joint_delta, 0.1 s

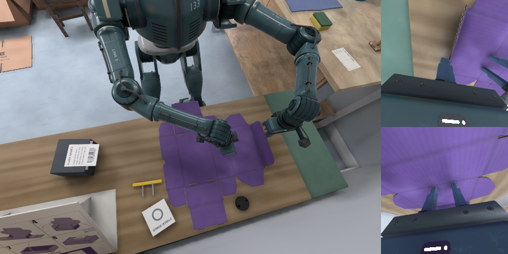R joints 79 -1 -83 57 91 -68 -33, 536 128 790, 2 43 -90, -100 4 0, 35. L joints 88 44 -84 79 87 -94 32, 543 276 844, 1 2 -100, -5 -100 -2, 0. Torso joints 264. Base. Camera 684 -130 1463, -35 16 -92, 25 97 8

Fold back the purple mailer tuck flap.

R493494496489498505496500 L491475503505501507526500 T499 B500500500
